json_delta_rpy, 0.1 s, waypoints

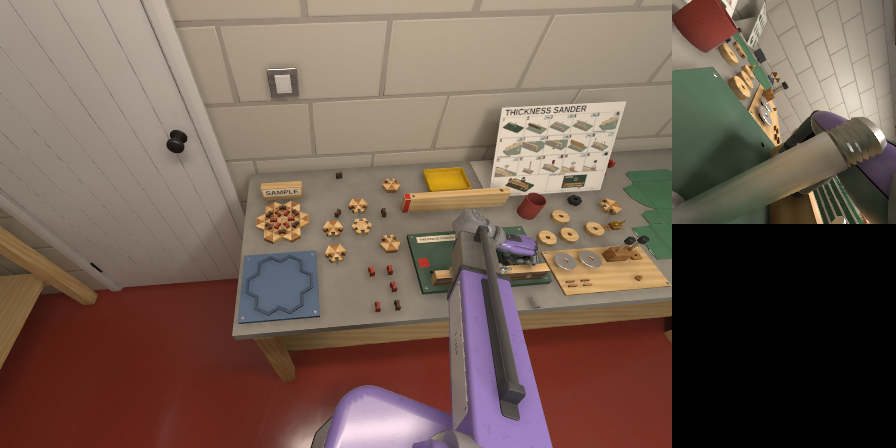R 632 -167 45, -20 -52 -83, 34 -83 44, 1, tips 15 34 121, 16 65 122, 6 35 85, -8 31 77, -18 32 69. Base. Camera 26 196 831, 57 20 -80, 33 -94 0

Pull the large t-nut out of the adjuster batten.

{"arm": {"position": {"x": 0.2, "y": 0.0, "z": -1.3}, "rotation": {"roll": 1.2, "pitch": 0.3, "yaw": 0.0}, "grip": 0.00, "thumb": {"thumb_x": 4.1, "thumb_y": 28.5, "thumb_z": -13.9}, "index": {"index_x": 5.0, "index_y": -32.0, "index_z": -12.0}, "middle": {"middle_x": 1.0, "middle_y": -2.7, "middle_z": -5.8}, "ring": {"ring_x": 0.1, "ring_y": -1.2, "ring_z": -5.4}, "little": {"little_x": 2.3, "little_y": -1.5, "little_z": -5.5}}, "base": {"forward": -0.1, "left": 0.0, "turn_left": 0.0}}
